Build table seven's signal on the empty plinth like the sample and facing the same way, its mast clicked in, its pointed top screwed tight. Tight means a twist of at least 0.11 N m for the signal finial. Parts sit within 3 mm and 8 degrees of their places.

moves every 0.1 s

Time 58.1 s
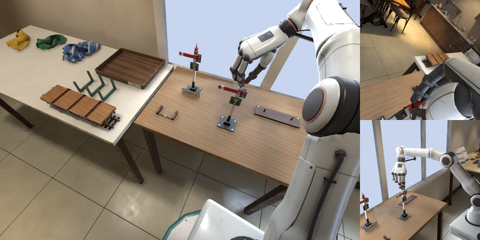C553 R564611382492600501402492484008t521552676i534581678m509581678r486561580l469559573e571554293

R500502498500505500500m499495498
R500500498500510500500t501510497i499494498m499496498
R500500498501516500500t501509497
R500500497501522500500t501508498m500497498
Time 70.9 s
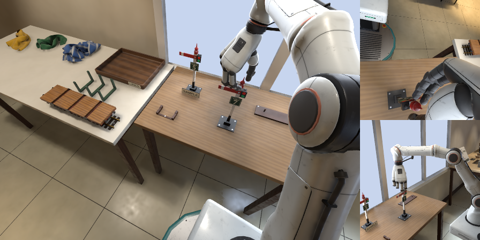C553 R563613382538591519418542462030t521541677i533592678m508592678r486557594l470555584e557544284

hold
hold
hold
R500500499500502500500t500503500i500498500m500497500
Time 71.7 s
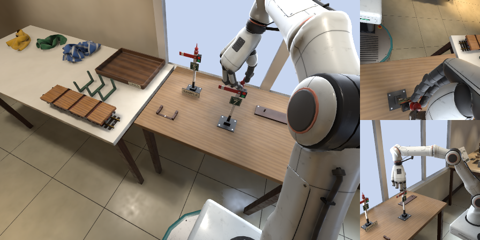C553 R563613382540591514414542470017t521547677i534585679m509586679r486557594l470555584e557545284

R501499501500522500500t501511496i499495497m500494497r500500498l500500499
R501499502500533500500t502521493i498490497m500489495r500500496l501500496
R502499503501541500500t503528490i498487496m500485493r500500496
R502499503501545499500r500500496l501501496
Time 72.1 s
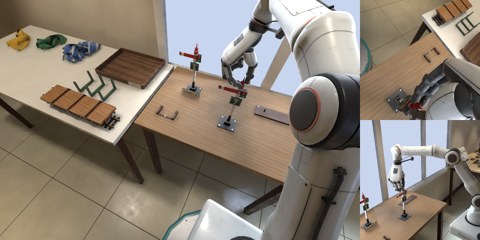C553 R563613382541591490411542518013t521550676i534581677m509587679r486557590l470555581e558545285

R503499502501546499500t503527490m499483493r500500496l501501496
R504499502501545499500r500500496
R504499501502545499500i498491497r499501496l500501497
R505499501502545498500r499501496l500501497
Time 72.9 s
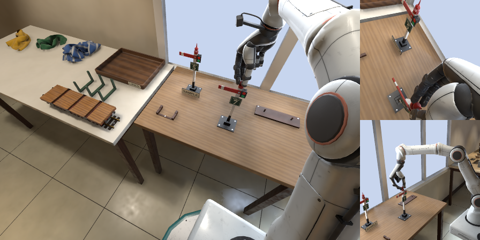C553 R564613383501591458494542590012t521550676i534581677m508587679r486558581l470558573e558541277

R505500497500545498500t502524491i498493497r499502499l500501499
R505500496499545498500
R504499496499546499500t502523492m500485494r499502499
R504499495499548499500m500485493r500502499
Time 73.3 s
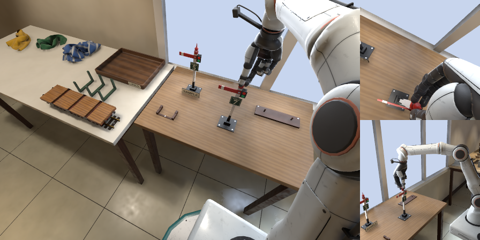C553 R564613383470591470561542567012t521550676i534581677m508587679r485560580l469559572e557538273

R504499494499549499500
R502500494498549500500
R502500494498551500500
R501499494498553501500
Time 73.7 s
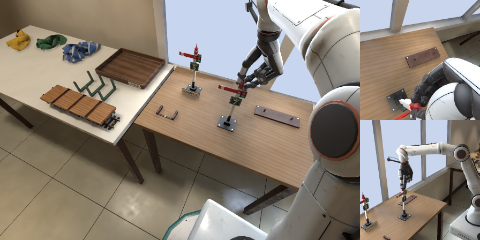C553 R564613382458591499591542505012t521550676i534581677m509586679r486561580l469559572e555538272

R499499494498554501500
R498499494498554501500
R498499494499554501500
R497499495499555501500
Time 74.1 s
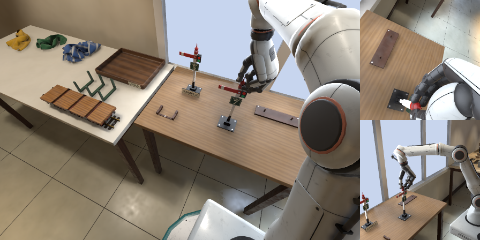C553 R564613382471591531565542437012t521550676i533581677m509586679r486561580l469559572e554539275

R496499496499554502500
R496499497500553502500
R496499498500553502500
R496499500500548502500
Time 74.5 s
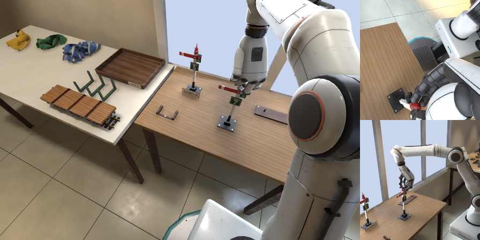C553 R564613381502591542498542409012t521550676i533581677m509587679r486561580l469559572e554542280

R497499500501540501500
R498499500501528501500
R500499499502512501500
R501499499502503501500
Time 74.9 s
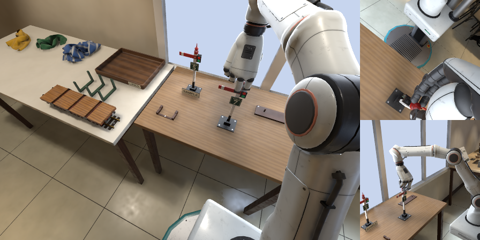C553 R563613381516591539467542415012t521550676i533581677m509587679r486561580l469559572e555544283

Rt503524491i499494498
hold
Rt501514496i499497499m500491496
R502499499501498500500t500501500i499500500m500499500
R502499499501497500500t500499500i500501500m500501500
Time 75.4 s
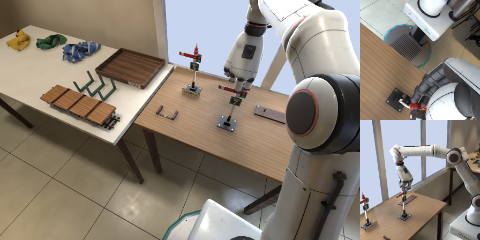C553 R563613381515591539467542415013t521550676i534581677m509587679r486561580l469559572e555544283

R501499499501497500500t500499500i500502500m500502500
R501500499501492500500t500498500i500503500m500503500
R502500498501483500500t500498500i500503500m500503500
R503499498500472500500t501493500i500508501m500505500r500498503l500499502
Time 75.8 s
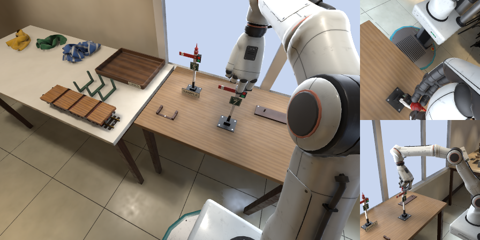C553 R564613381511591541476542413018t521547677i533583676m509589679r486561580l469559572e555543282

R504498499500459500500t501494500i500510501m500503499r500499505l501497508
R505499499500450500500i500506501m500501499r500496507l500499506
R506498500500447500500t500499500r500498508l500499503
R505499501500446499500r500500505l501498504
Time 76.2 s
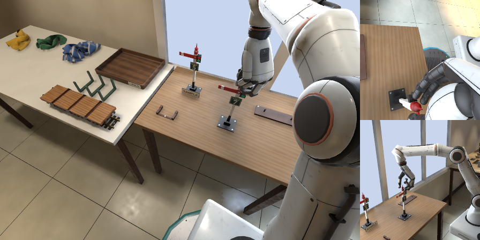C553 R564613382483590540534543416030t521541677i533592678m509592678r486558586l469557579e555541278

R504499502500446499500r500500506l502498504
R503499503500447499500r500500503l501499505
R503498504500447499500r500500503
R502498504501446500500r500500501
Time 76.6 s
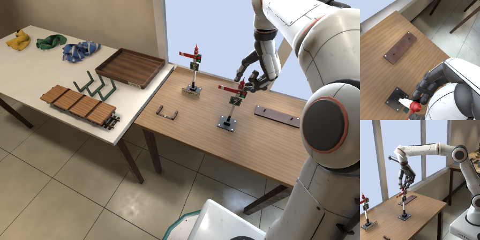C553 R564613382460590515585543468030t521541677i533592678m509592678r486557593l470555583e555539274

R500499504501447500500
R499498504501447500500
R498498504502449500500
R498498503502451500500
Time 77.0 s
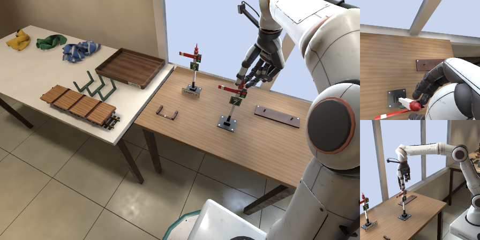C553 R564613382462590480581543540030t521541677i533592678m509592678r486557594l470555584e556539274

R497498502502453501500
R496498502502453501500
R496499501502454501500
R495499501501454501500
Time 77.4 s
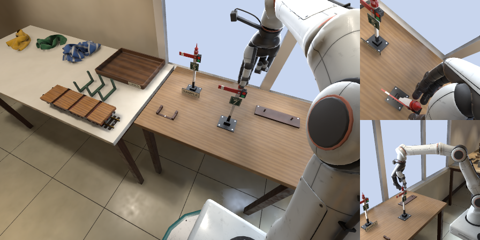C553 R564613383488590459526543587030t521541677i533592678m509592678r486557594l470555584e557540275

R495498500501455501500
R495498498501455501500
R496498497501455501500
R496499497500456501500
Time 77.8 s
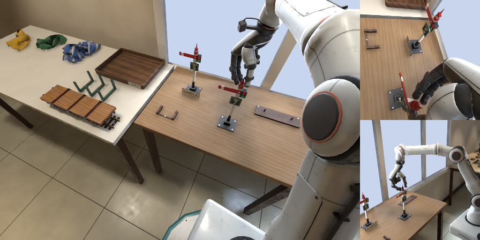C553 R564613383515590460471543586030t521541677i533592678m509592678r486557594l470555584e558541279

R496499496500455502500
R496499495499454502500
R497499495499455501500
R498499494499456501500
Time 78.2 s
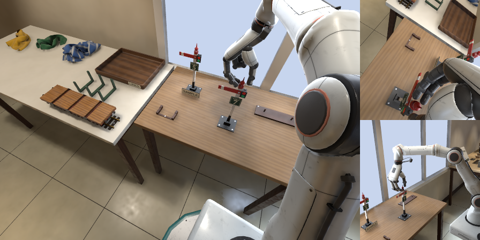C553 R563613383538591482419542540030t521541677i533592678m509592678r486557594l470555584e558543282

R499499494499456501500
R499499494499456501500
R500499494499459500500
R500499495499464500500
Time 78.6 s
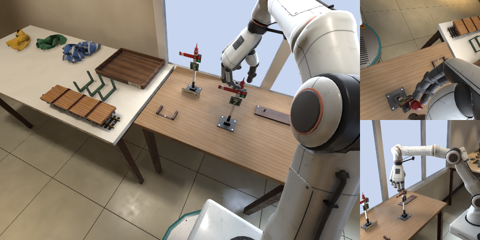C553 R563613382541590511412543481030t521541677i533592678m509592678r486557594l470555584e557544283

R500499496498478500500
R500499498498492500500
hold
hold
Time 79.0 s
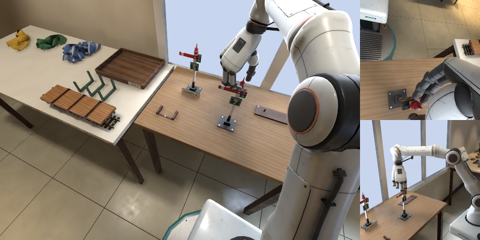C553 R563613382538591518418542463030t521541677i533592678m509592678r486557594l470555584e557545284

hold
hold
R501499498500501500500t500504500i500497500m500496500
R501499498500502500500t500510500i500491500m500491500
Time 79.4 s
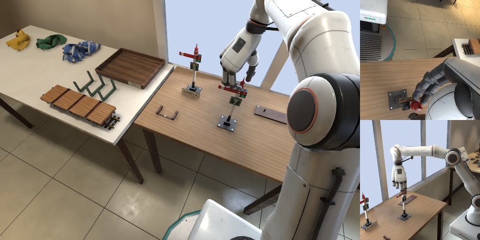C553 R563613382539591517417542464026t521543677i533590678m509590678r486557594l470555584e557545284

R500499499500504500500t500503500i500499500m500499500
R500499499500507500500t501511497i499496499m500496498r500500498l501501498
R501499500500513500500t502517494i499494498m500492496r500500496l501501496
R500499501501522500500t502521493i499489497m500489496r500500496
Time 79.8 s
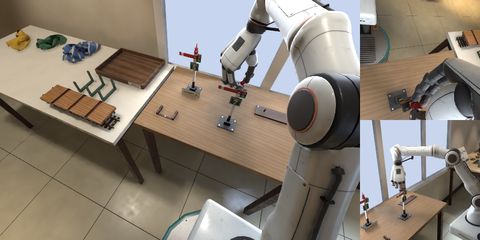C553 R563613382540591512413542473016t522550676i533586677m509588677r486557592l470556582e557545285

R500499502501533500500t502520493m500488495r500500496l501501496
R501499502501542500500t502523492i499491497m499486495r500500496l501501497
R502499503501545499500t502525491i498492497m499485494r500500496l501501497
R502499502501545499500r500501496l500501497
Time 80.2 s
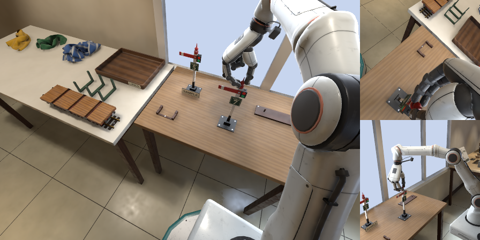C553 R563613382539591483415542532013t522551676i533583677m508587678r486557586l470557577e558545284

R503499502501545499500m500484494r500501496l500501497
R504499502501546499500r499501496l500501497
R505499501501546499500
R505499500501544499500i498491497m499486494r499501497l500501498
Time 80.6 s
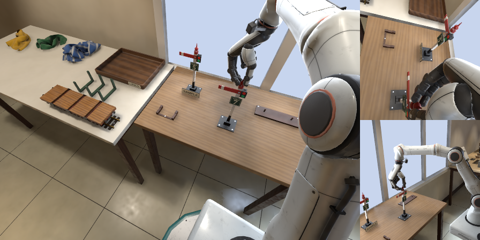C553 R563613383519591462456542579013t522551676i533583677m509587678r486558582l470558574e558543281

R505499499501546498500
R505499499500545498500
R505499498500545498500r500502499l500500499
R505500497500545498500
